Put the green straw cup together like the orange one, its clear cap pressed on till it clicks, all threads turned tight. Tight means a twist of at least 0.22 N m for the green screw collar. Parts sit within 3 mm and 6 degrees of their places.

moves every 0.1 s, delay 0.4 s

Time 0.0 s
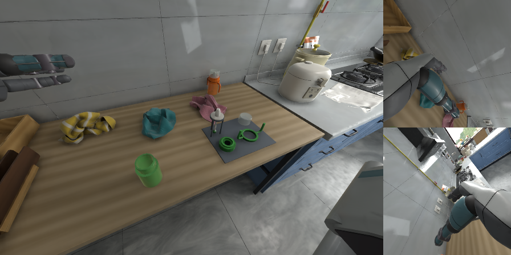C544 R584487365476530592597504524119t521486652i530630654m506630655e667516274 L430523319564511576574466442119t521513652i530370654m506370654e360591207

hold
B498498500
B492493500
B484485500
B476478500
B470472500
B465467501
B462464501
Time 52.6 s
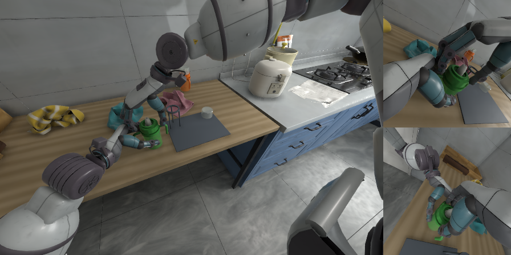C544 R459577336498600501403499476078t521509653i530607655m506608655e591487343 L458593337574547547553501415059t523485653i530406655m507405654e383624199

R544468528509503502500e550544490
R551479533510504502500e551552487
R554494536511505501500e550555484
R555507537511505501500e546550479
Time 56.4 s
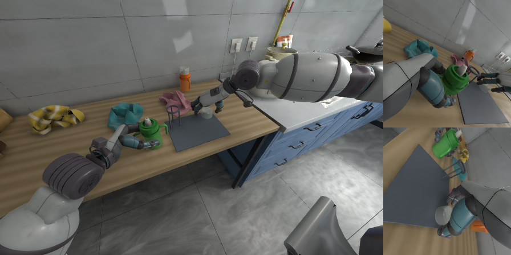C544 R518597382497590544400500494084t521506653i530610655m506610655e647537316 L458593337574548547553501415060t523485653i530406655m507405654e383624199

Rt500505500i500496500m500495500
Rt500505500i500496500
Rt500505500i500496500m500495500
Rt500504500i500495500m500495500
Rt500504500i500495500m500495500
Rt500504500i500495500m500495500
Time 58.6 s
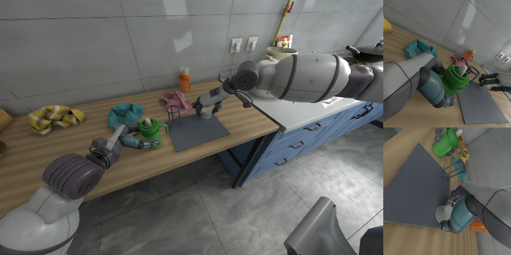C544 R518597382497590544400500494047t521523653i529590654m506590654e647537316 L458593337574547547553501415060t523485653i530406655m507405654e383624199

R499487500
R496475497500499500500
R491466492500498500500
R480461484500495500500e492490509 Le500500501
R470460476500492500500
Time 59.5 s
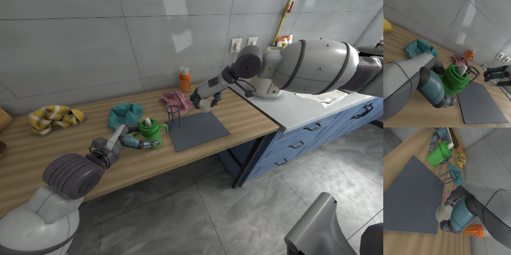C544 R513583378495590544401499490046t521523653i529590654m506590654e646535317 L457593337574548547553501415060t523485653i530406655m507405654e383624199

R450475459500486500500e463477529
R448478458500486500500e461477529
R448482458499486501500e457478528
R449486459499486501500e453480527
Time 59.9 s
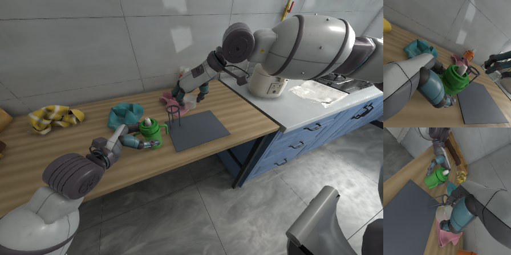C544 R494569363488590542404500473046t521523653i529590654m506590654e637528327 L458593337574547547553501415060t523486653i530406655m507405654e383624199

R456495464499487501500e457486523
R464503470500490501500e464491518
R477511481500493501500
R488515490
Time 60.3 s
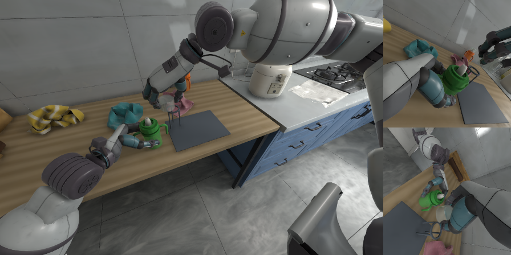C544 R474560346480590539411500455046t521523653i529590654m506590654e621519339 L458593337574548547553501415060t523486653i530406655m507405654e383624199

R496513497
R499508499
hold
hold
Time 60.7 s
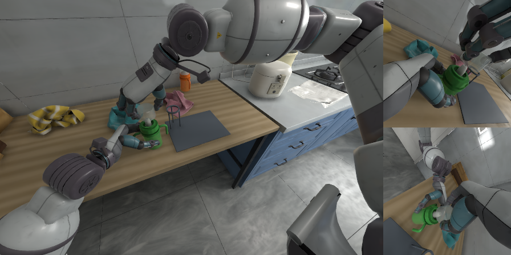C544 R460562335475590537417500444046t521523653i529590654m506590654e606514347 L458593337574547547553501415060t523485653i530406655m507405654e383624199

hold
hold
hold
R500502501
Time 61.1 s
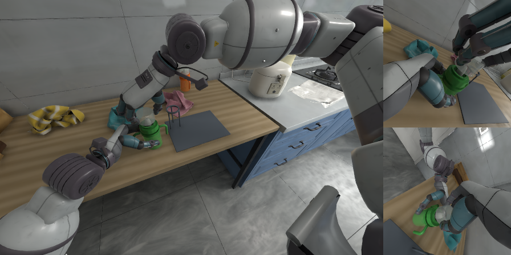C544 R460565335475590536417499444048t521522653i530590654m505591655e605516347 L458594337574547547553501415060t523486653i530406655m507405654e383624199

R500504501499499499500
R499507502
R499509502499500499500
R499510501
R500510501499500499500
R500510501
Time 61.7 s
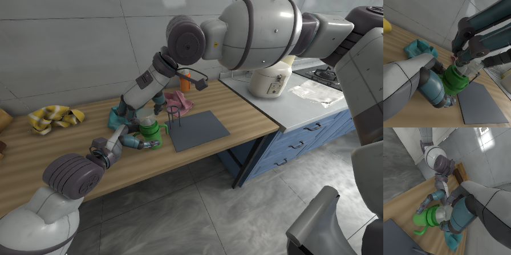C544 R460566335475590535418500443049t521521653i530590655m505591655e605516347 L457594337574547547553501415060t523485653i530406655m507405654e383624199

R500510501
R500510500
R500514500e499500500
R500516501e499501501 Le500501500
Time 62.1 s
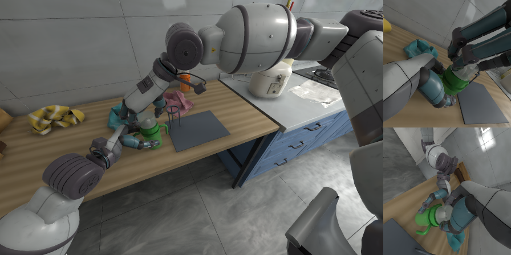C544 R459570335476591534418500443050t521520653i530591655m505591655e604518348 L458594337574547547553501415060t523486653i530406655m507405654e383624199

R500518502
R500519502
R500520502
R500520503499500498500
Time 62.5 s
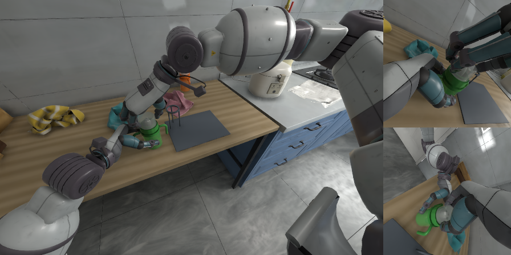C544 R459571335475590535418500443050t520520653i529590654m505591655e604518348 L457593337574548547553501415059t523485653i530406655m507405654e383624199

hold
hold
R500517503
R500514503
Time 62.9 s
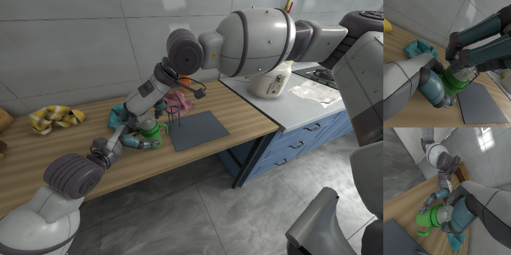C544 R459572335475590535417499444050t517520653i529589654m505591654e604518349 L457594337574548547554501416059t523485653i530406655m507405654e383624200

R500509503
R500504503
R500501503 Lt501458491m500517496
R500499502
R500498502
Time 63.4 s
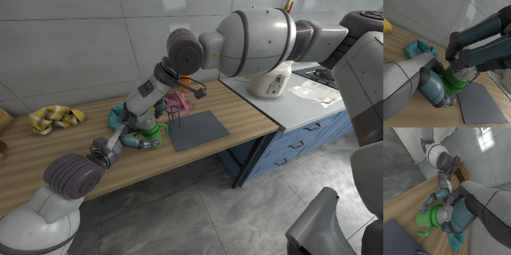C544 R459571335475590535417499444050t517520653i529589654m505591654e604518348 L457593337574548547553501415059t523485653i530406655m507405654e383624200

R500498501
R500498501
hold
Rt504543488
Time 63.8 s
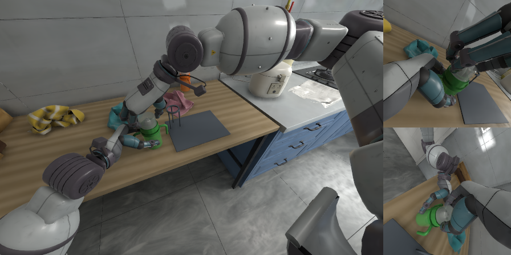C544 R459571335476591534418500443050t519520653i530590654m505591654e604518348 L458593337574547547553501415060t522485653i530406655m507405655e383624199

hold
hold
R500500500
R500502500t502533493i500480495m501488497 Lt500468495i499521496m500513497
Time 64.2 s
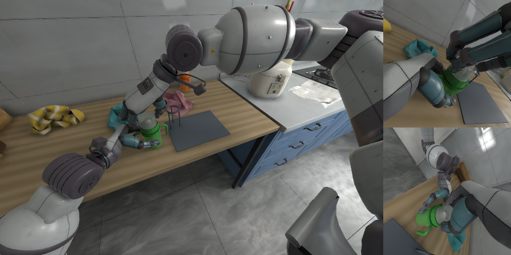C544 R459570335476591534418500443050t520520653i530590654m505591654e604518348 L458593337574547547553501415060t522486653i530406655m507405655e383624199

Rt500511499i500493499m500496499 Lt500489499i500507499m500504499
Rt500499500i500501500m500501500 Lt500501500i500499500m500499500
hold
Ri500501500m500501500
Rt501500500 L500501500t499500500i500499500m500499500
Rt500498500i500502500m500503500 Lt500502500i500498500m500497500
Rt501495500i499507500m500507500 Lt499504500i500493500m500493500
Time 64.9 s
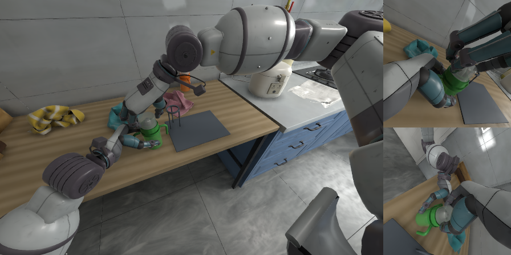C544 R459571335476591535418500443052t520518653i530591655m505591655e603518348 L458593337574548547553501415062t523487653i530405655m507404655e383624199

Rt501494500i499511500m500510500 Lt499505500i500489500m500491500
Rt501494500i499512500m501510500 Lt499506500i500489500m499490500
Ri500507500 Li500492500m499492500
Rt500499500
hold
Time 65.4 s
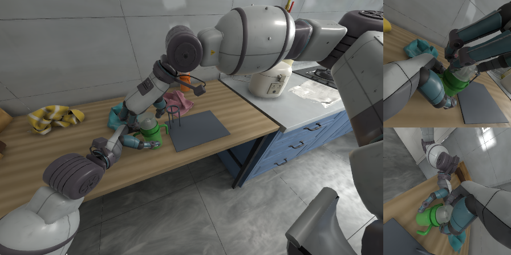C544 R459571335477591535417500444062t520514653i530597655m505598655e604518348 L458594337574548547553500415071t522491653i530399655m506399655e383624199

hold
R500499500 L499500500t500501500i500498500m500498500
R502495498 L496499497t500505500i500494500m500494500
R503487496t500499500i500501500m500501500 L491498494t500506500i500493500m500493500
R505472493t500495500i500505500m500505500e503489496 L482497488t500505500
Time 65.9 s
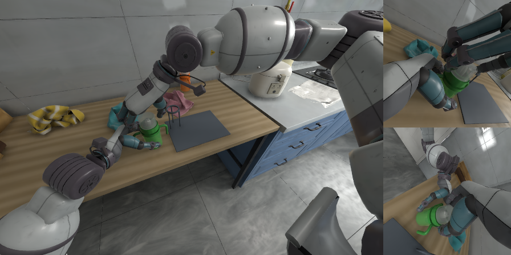C544 R459571335477591535417500444075t521510653i530606655m506606655e603518348 L458594337574548547553500415086t521496653i530389655m506389655e383624199

R505458492t500492500i500507500m500508500e504481494 L473495483
R504444493i500506500m500506500e503478494 L464491477
R502439496e498477495 L459489474
R499442500e496479497 L458484475
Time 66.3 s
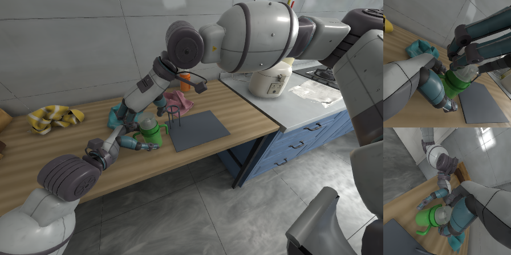C544 R460569334476591535417500444075t521510653i530606655m506606655e604517348 L456593336574548547553500415096t521500653i530384655m505384655e382623197

R499456502e493488500 L462486477
R499476502e494500503 L471488482
R499491502e495506504 L481491488
R499500502 L491496495
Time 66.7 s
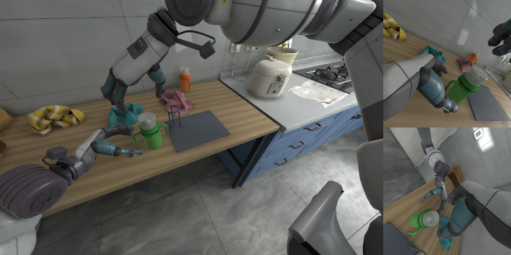C544 R462549332476591535417500444089t521503653i530613655m506613655e605509346 L443590328574548547553501415100t521502653i530382655m506382655e373615184

hold
hold
hold
hold
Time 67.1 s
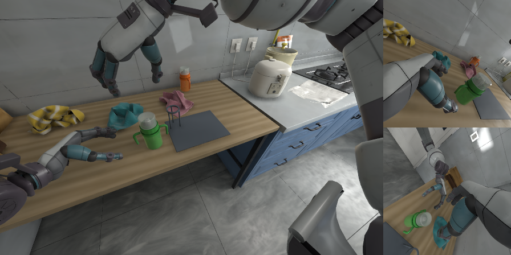C544 R461537332477591535417500444090t521503653i530613655m506613655e603507346 L430585320574548547553501415100t521502653i530382655m506382655e365603172

L500500500
hold
hold
hold
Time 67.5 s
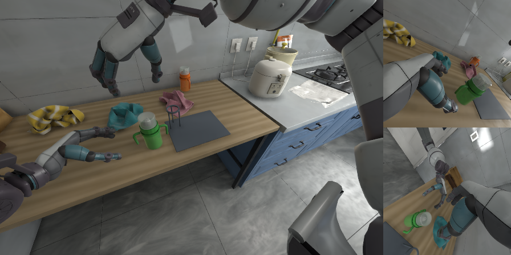C544 R461537333477591535417500444090t521503653i530613655m506613655e603508346 L430585320574548547553501415100t521502653i530382655m506382655e365603171

hold
hold
hold
hold
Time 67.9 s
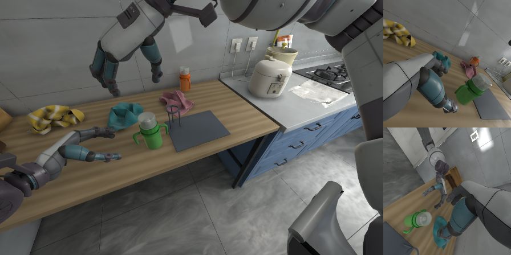C544 R461537333477591535417500444090t521503653i530613655m506613655e603508346 L430585320574548547553501415100t521502653i530382655m506382655e365603171

done
